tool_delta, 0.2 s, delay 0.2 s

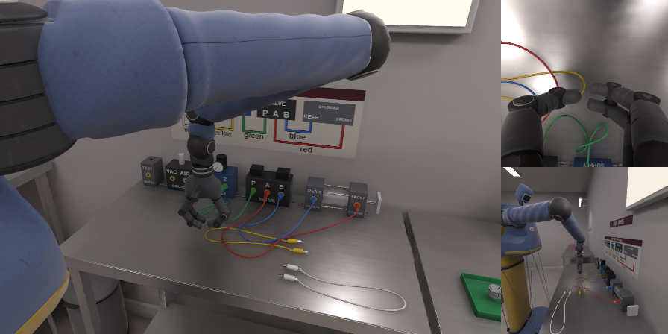R -130 603 853, 0 100 -1, -97 0 25, 9, tips 0 -16 158, 15 15 160, -15 15 159. Base. Camera 636, 1 43 90, 100 -1 0

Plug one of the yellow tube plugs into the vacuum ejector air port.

R500500520500499500513t500494501i500506501m500506501 B500500500
